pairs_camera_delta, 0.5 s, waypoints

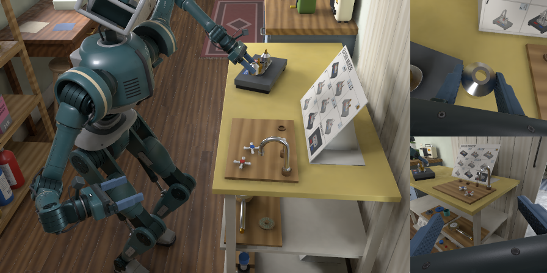R -207 144 1105, 84 -30 45, 53 29 -80, 110. L 209 -296 1717, 74 63 22, -28 59 -76, 45. Base. Camera 952, -5 -80 -60

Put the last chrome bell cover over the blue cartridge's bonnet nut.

R: position x=+0 y=+0 z=+0 | L: position x=+37 y=-91 z=+91 rotation rx=-1.1 ry=-17.5 rz=-12.9 grip=-11
